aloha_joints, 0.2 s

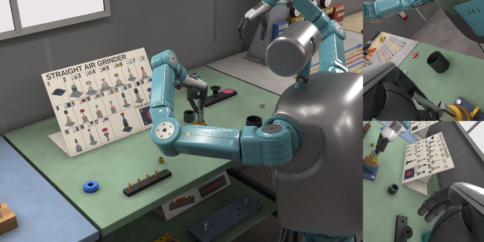R joints 144 68 -78 94 116 -95 -7, 491 -329 292, 0 0 -100, 70 71 0, 57, tips 15 11 124, 24 82 125, 6 83 125. L joints 100 20 -53 84 111 -97 -48, 512 33 132, -3 -6 -100, 46 88 -7, 0, tips 15 -39 124, 16 -56 126, 7 -45 63. Torso joints 116. Base. Camera -268 1244 861, 51 -72 -48, -82 -57 -1
[1.737, 0.340, -0.932, 1.468, 1.929, -1.686, -0.839, 0.00, 0.015, -0.039, 0.124, 0.016, -0.056, 0.126, 0.007, -0.045, 0.063, 2.507, 1.185, -1.369, 1.644, 2.033, -1.653, -0.131, 0.59, 0.015, 0.011, 0.124, 0.024, 0.082, 0.125, 0.006, 0.083, 0.125, 0.116, 0.000, 0.000, 0.000]

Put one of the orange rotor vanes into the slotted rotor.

[1.740, 0.338, -0.932, 1.463, 1.929, -1.687, -0.840, 0.08, 0.015, -0.030, 0.124, 0.015, -0.065, 0.125, 0.007, -0.042, 0.067, 2.507, 1.185, -1.369, 1.644, 2.033, -1.653, -0.131, 0.60, 0.015, 0.011, 0.124, 0.024, 0.083, 0.125, 0.006, 0.083, 0.125, 0.116, 0.000, 0.000, 0.000]
